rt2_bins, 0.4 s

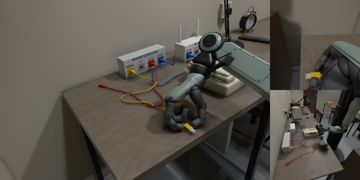R 311 -253 762, 10 52 -85, 98 -18 0, 9, tips 22 36 128, 24 76 130, 8 53 89, -13 49 80. Base. Camera 542 133 1172, -20 -84 -51, -95 29 -11

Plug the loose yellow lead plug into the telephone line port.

0 128 128 124 128 129 129 232 129 129 128 128 128 128 128 128 128 128 128 128 128 128 128
